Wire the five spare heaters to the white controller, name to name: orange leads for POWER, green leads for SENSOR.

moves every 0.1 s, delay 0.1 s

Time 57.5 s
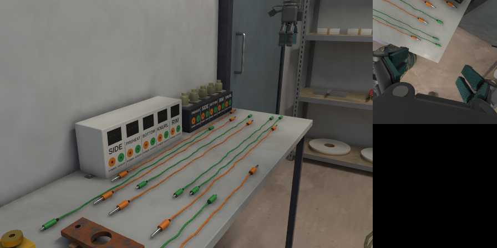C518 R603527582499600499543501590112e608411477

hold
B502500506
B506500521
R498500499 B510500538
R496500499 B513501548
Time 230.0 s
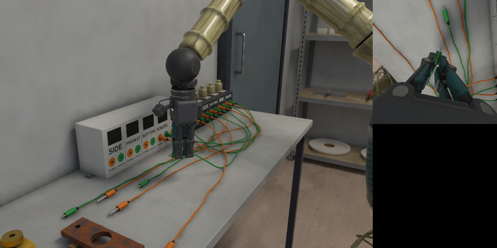C518 R497584451499600500479500598011e565457520

R495500542500534501500
R495499542500534500500
R495500540501532500500
R495503534501527500500e506495502
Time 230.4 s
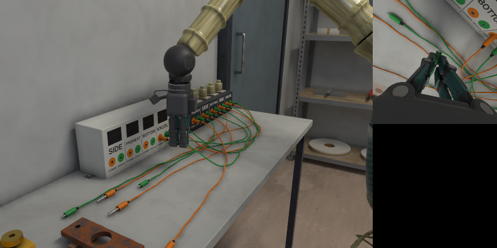C518 R494584470498600500530500595011e571452523

R494508528501521500500e500502503
R489518522501512500500
R485524517500505500500
R484518512
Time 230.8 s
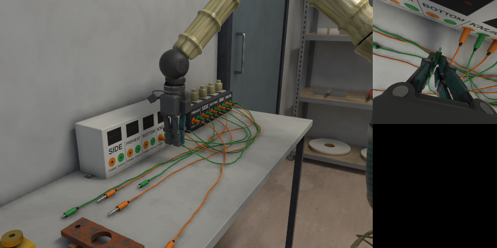C518 R489589481499600501554499584011e571453524

R486508510
R491501507
R495500504
R497500501
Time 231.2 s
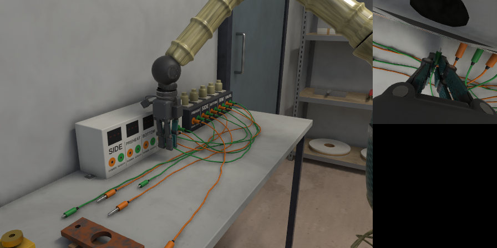C518 R484593485499600501554500584011e567458525

hold
hold
R500499500
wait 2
R499499500
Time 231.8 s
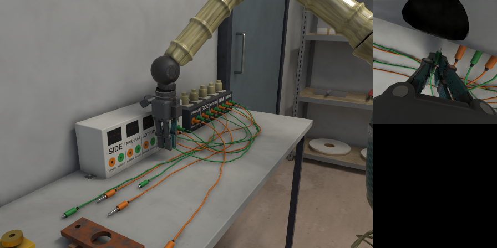C518 R483593485499600501554500584011e567458525

R498498501
R498498503
R498498503
hold
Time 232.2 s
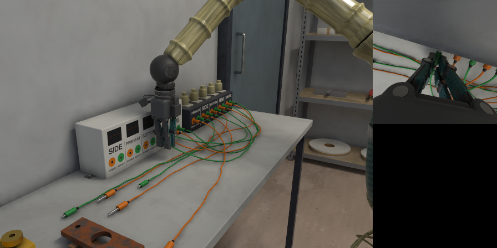C518 R483592486499600501554500584011e567458526

hold
hold
R499500501
R498499502
R497499502
